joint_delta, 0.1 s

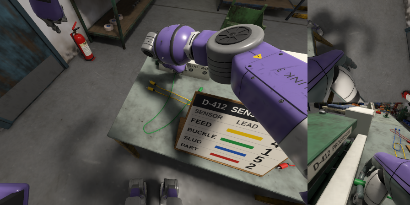R joints 105 0 -113 47 -112 96 -9, 618 -124 38, 37 -15 -92, -37 -93 0, 2, tips 16 35 105, 19 59 108, 6 46 62, -10 44 55. L joints 141 48 -106 94 -99 93 51, 593 314 319, 80 31 -51, 57 -13 81, 72, tips 15 12 123, 15 -106 124, 6 -43 74, -10 -40 66. Torso joints 441. Base. Head 0 59. Camera 150 0 488, 51 0 -86, 0 -100 0

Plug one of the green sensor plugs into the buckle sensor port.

R504510501531501508520498t502507497i501490495m500500501r500499501 L501501500502500500500500t500500500i500500500m500500500r500500500 B500500500
